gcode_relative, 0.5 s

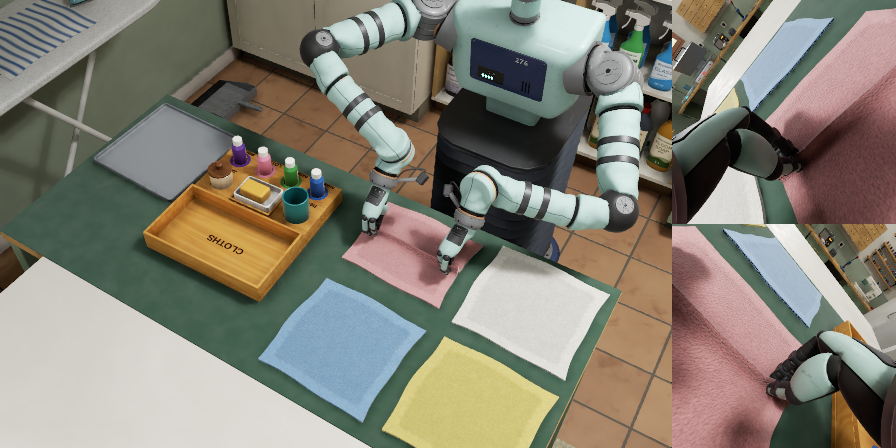R 545 -100 17, 0 0 -100, 100 -3 0, 0, tips 12 29 105, 17 42 105, 5 41 106. L 551 89 17, 0 0 -100, -100 3 0, 0, tips 13 -29 105, 18 -41 105, 5 -42 105. Base. Camera 1558 480 1333, -55 -38 -74, -55 84 -2

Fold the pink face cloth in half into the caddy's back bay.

T1 G91 G1 X0.5 Y0.3 Z25.0
T2 G91 G1 X-0.7 Y0.0 Z23.9 A0.0 B0.0 C0.0 S0.0
